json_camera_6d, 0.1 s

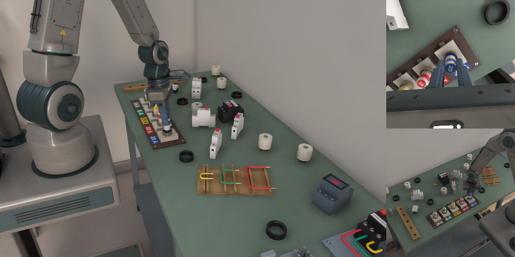R -86 -29 1017, 12 86 50, -15 52 -84, 20. Base. Camera 1378, 0 -85 -52
{"arm": {"position": [-0.086, -0.029, 1.017], "rotation": [0.980, -0.026, -0.196, -0.155, 0.517, -0.842], "gripper": 0.020}, "base": [0.000, 0.000, 0.000]}

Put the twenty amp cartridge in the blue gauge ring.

{"arm": {"position": [-0.086, -0.019, 1.024], "rotation": [0.980, -0.026, -0.196, -0.155, 0.518, -0.842], "gripper": 0.000}, "base": [0.000, 0.000, 0.000]}
